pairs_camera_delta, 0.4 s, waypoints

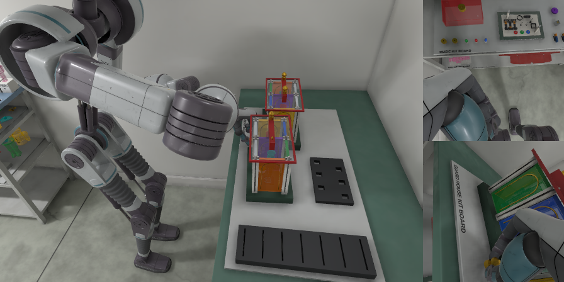R 157 -6 1140, 35 85 40, 77 -50 40, 0, tips 21 43 152, 24 73 154, 9 55 80. L -138 -2 1333, -58 80 15, -76 -46 -46, 0, tips 30 -55 100, 26 -60 154, 8 -54 93. Base. Camera 1635, -7 -75 -65

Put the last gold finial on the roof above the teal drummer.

R: position x=-18 y=-69 z=-52 rotation rx=-0.1 ry=+0.0 rz=+0.0 grip=-1 thumb thumb_x=+3 thumb_y=+14 thumb_z=-4 index index_x=+2 index_y=-13 index_z=-4 middle middle_x=+0 middle_y=+1 middle_z=-1 | L: position x=+0 y=+0 z=+0 thumb thumb_x=+0 thumb_y=+0 thumb_z=+0 index index_x=+0 index_y=+1 index_z=+0 middle middle_x=+0 middle_y=+0 middle_z=+0 | base forward=+0 left=+0 turn_left=+0.0
